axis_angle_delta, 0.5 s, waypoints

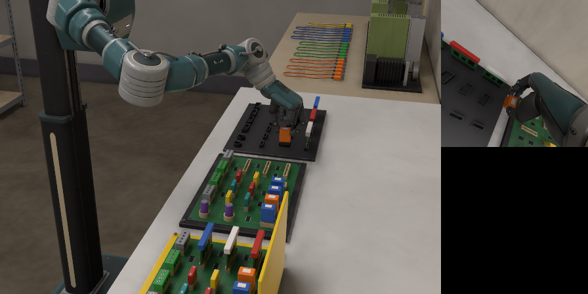R 596 -68 82, 0 0 -100, 100 1 0, 22, tips 15 26 124, 25 62 126, 7 64 125, -10 41 59, -21 40 54. Base. Camera 792 -1431 697, -24 87 -44, 96 26 0

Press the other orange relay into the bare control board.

position: 1.3 -12.3 0.0; rotation: -0.76 0.65 0.10 0.1; gripper: 0.7; thumb: 0.3 2.5 -0.8; index: -0.3 -1.4 -0.5; middle: -0.1 -1.2 -0.5; ring: -0.1 0.2 -0.4; little: 0.0 0.2 -0.3
base: 0.0 0.0 0.0
